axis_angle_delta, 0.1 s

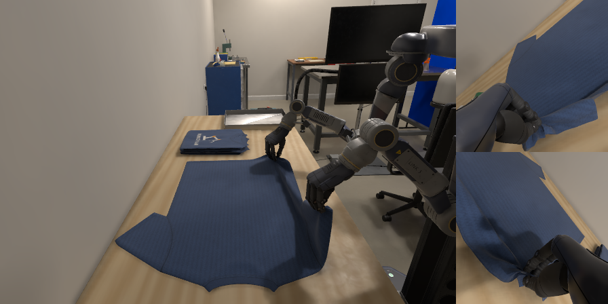R 511 -274 45, 0 -1 -100, 87 49 0, 1, tips 14 37 125, 21 53 126, 3 54 127, -12 47 122, -27 49 109. L 445 185 128, 0 0 -100, -100 -4 0, 0, tips 12 -43 123, 21 -45 124, 1 -51 126, -12 -47 122, -27 -49 109. Base. Camera 646 801 570, 7 -91 -42, -100 -6 -3

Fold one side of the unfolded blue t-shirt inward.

right position: 0.7 -0.1 0.7; rotation: 0.01 0.00 -1.00 6.5; gripper: 0.0; thumb: 0.2 1.5 -0.5; index: -0.1 -0.8 -0.3; middle: 0.1 -0.6 -0.3; ring: 0.0 0.0 0.0; little: 0.0 0.0 0.0
left position: 2.2 -0.1 0.9; gripper: 0.1; thumb: 0.8 -3.0 -1.6; index: -0.2 1.6 -0.9; middle: 0.4 1.0 -0.6; ring: 0.0 -0.1 0.0; little: 0.0 0.0 0.0
base: 0.0 0.0 0.0
